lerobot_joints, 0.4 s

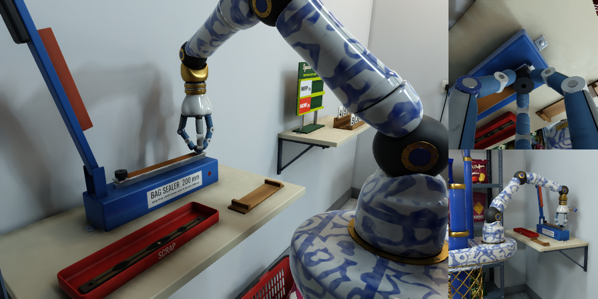R joints -21 38 -38 82 23 69 138, 581 -26 960, -1 0 -100, -92 -38 1, 23, tips 0 -19 146, 17 9 147, -18 10 147. Torso joints 492. Base. Camera -2 558 1194, 61 -74 -29, -77 -64 -1
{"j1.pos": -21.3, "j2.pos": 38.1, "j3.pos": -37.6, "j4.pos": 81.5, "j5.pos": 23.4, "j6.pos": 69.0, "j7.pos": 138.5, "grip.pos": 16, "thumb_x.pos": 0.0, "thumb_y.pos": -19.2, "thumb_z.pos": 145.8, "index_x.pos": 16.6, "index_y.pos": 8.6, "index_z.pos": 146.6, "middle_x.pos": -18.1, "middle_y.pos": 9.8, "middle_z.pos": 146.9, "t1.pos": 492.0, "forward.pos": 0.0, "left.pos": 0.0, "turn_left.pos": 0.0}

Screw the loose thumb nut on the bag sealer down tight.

{"j1.pos": -18.6, "j2.pos": 36.8, "j3.pos": -33.2, "j4.pos": 81.7, "j5.pos": 20.8, "j6.pos": 68.0, "j7.pos": 121.4, "grip.pos": 21, "thumb_x.pos": 0.0, "thumb_y.pos": -23.3, "thumb_z.pos": 146.0, "index_x.pos": 19.7, "index_y.pos": 10.0, "index_z.pos": 146.9, "middle_x.pos": -21.4, "middle_y.pos": 11.3, "middle_z.pos": 147.2, "t1.pos": 492.0, "forward.pos": 0.0, "left.pos": -0.1, "turn_left.pos": 0.0}
